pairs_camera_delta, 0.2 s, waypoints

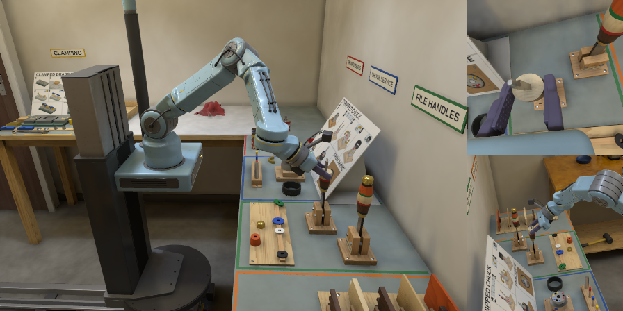R 255 54 873, 81 55 20, -5 40 -91, 38. Base. Camera 592, -2 -91 -41

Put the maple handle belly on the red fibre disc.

position x=-1 y=+1 z=+0 rotation rx=+0.0 ry=+0.0 rz=+0.1 grip=+12 | base forward=+0 left=+0 turn_left=+0.0
